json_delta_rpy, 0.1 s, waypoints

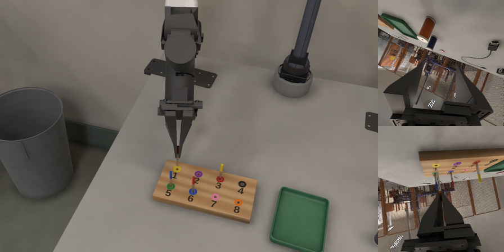R 402 -174 928, 76 28 -58, -36 93 -1, 4. L 290 328 955, 79 -29 -54, 19 96 -22, 75. Camera 903 18 1539, -67 -23 -71, -35 94 3

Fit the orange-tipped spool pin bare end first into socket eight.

{"right": {"position": {"x": -0.5, "y": -0.2, "z": 9.3}, "rotation": {"roll": -0.2, "pitch": 0.2, "yaw": -0.1}, "grip": 0.00}}
